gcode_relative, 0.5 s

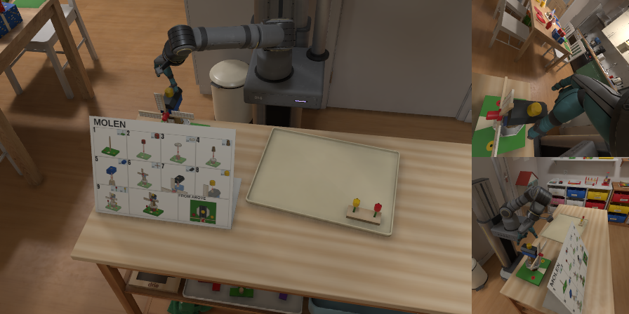R 409 -289 267, 0 0 -100, -65 -76 0, 59, tips 12 -9 104, 13 88 104, 5 37 65. Base. Camera 1363 127 1055, -65 -15 -75, -17 98 -5

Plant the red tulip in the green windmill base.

G91 G1 X5.0 Y15.0 Z5.7 A0.0 B0.0 C0.0 S46.3
M100 (thumb) 0.9 10.1 1.0
M100 (index) 0.3 -11.3 2.1
